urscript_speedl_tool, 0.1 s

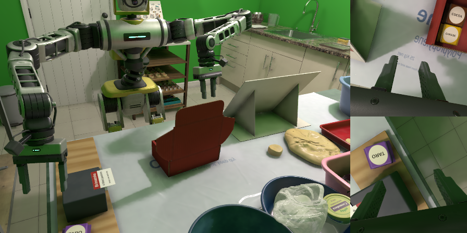R -314 472 466, 4 95 -30, -99 0 -12, 79. L 154 414 948, 13 97 -22, -87 0 -49, 35. Base. Camera 606, 2 48 88, 100 -3 0

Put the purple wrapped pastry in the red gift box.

speedl(in_tool([0.000, 0.000, 0.000, 0.00, 0.00, 0.00]), a=5) # right
rq_move(73) # right
speedl(in_tool([0.000, 0.000, 0.000, 0.00, 0.00, 0.00]), a=5) # left
rq_move(173) # left
set_base([0.073, -0.001, 0.24])
